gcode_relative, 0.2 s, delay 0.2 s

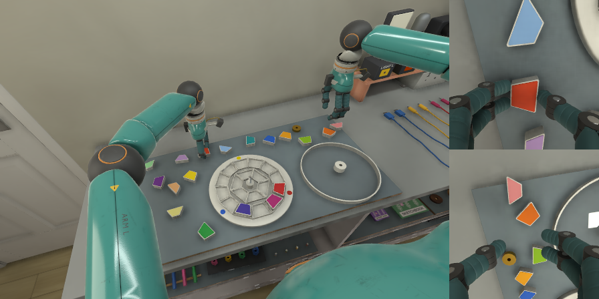R 546 -377 120, 1 1 -100, -97 23 0, 42, tips 0 -31 146, 12 28 147, -12 28 147. L 645 54 33, 0 0 -100, -95 31 -1, 30, tips 0 23 146, 12 -23 147, -12 -23 147. Base. Camera 117 127 591, 65 -19 -73, -37 -93 -9

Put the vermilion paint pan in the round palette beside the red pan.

T2 G91 G1 X-7.2 Y-6.9 Z12.1 A0.0 B0.0 C4.0 S12.7
T2 M100 (middle) 0.0 0.0 -1.2
